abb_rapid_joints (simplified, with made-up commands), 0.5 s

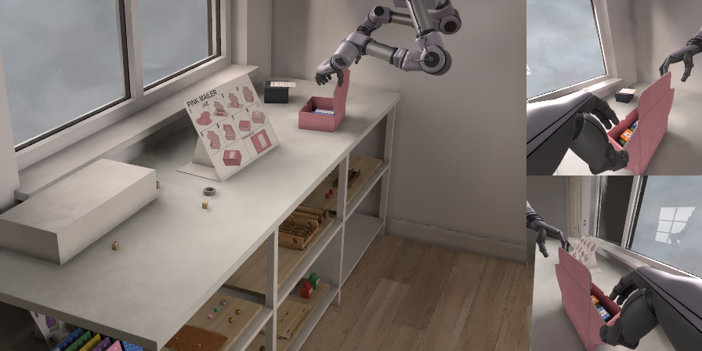R joints -35 23 138 56 -59 -12, 267 -167 1014, -9 49 -87, 86 47 18, 43, tips 15 19 124, 23 77 125, 5 78 125, -13 76 121, -34 77 110. L joints -36 23 138 55 -58 -12, 267 169 1014, -8 -48 -87, -87 46 -17, 44, tips 15 -19 124, 23 -77 125, 5 -78 125, -13 -76 122, -34 -77 109. Torso joints 706. Base. Camera -259 2799 1793, 27 -87 -41, -95 -30 1
T_ROB_R: MoveAbsJ [-35.2,22.8,137.5,55.7,-58.8,-12.2], v10, fine, tool0;
T_ROB_R: g_MoveTo 43.3;
T_ROB_R: Set_thumb [15.5,19.1,124.4];
T_ROB_R: Set_index [23.2,76.8,125.5];
T_ROB_R: Set_middle [5.0,78.0,125.2];
T_ROB_R: Set_ring [-13.4,76.2,121.4];
T_ROB_R: Set_little [-34.3,77.0,109.5];
T_ROB_L: MoveAbsJ [-35.7,23.2,137.7,55.1,-58.0,-11.6], v10, fine, tool0;
T_ROB_L: g_MoveTo 43.8;
T_ROB_L: Set_thumb [15.1,-18.6,124.2];
T_ROB_L: Set_index [23.2,-76.6,125.1];
T_ROB_L: Set_middle [5.0,-78.2,124.8];
T_ROB_L: Set_ring [-13.4,-75.9,122.1];
T_ROB_L: Set_little [-34.3,-76.7,109.4];
Set_torso [706.1];
Set_base [0.0,0.0,0.0];

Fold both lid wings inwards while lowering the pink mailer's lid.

T_ROB_R: MoveAbsJ [-33.1,14.1,131.4,54.0,-61.9,-20.5], v80, fine, tool0;
T_ROB_R: g_MoveTo 28.4;
T_ROB_R: Set_thumb [15.4,25.2,124.4];
T_ROB_R: Set_index [22.7,67.1,125.5];
T_ROB_R: Set_middle [5.0,68.0,125.2];
T_ROB_R: Set_ring [-13.2,69.4,121.4];
T_ROB_R: Set_little [-32.6,69.6,109.5];
T_ROB_L: MoveAbsJ [-33.8,14.4,131.8,53.6,-61.1,-19.8], v80, fine, tool0;
T_ROB_L: g_MoveTo 29.4;
T_ROB_L: Set_thumb [15.2,-25.0,124.3];
T_ROB_L: Set_index [22.8,-67.5,125.3];
T_ROB_L: Set_middle [5.0,-69.8,125.0];
T_ROB_L: Set_ring [-13.0,-67.1,122.1];
T_ROB_L: Set_little [-32.5,-68.2,109.4];
Set_base [-0.1,0.1,0.0];
